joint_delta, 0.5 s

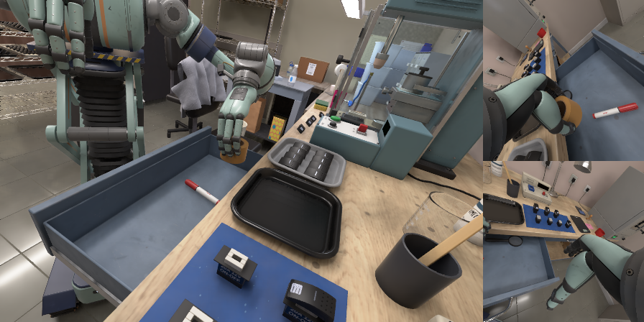R joints 104 13 -81 114 -110 102 -83, 451 48 345, 0 0 -100, 100 0 0, 96, tips 15 -12 123, 21 106 124, 4 106 125, -13 107 122. L joints 14 58 -2 125 64 -79 -10, 472 329 188, 12 14 -98, -77 64 0, 57, tips 16 -11 124, 21 -82 126, 3 -84 125, -12 -79 121. Torso joints 337. Camera 903 140 431, -76 40 -52, 36 92 18

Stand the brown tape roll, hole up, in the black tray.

R500500500501500500501500 L765421363293498438423485t499479497i500512499m500508499r501504499
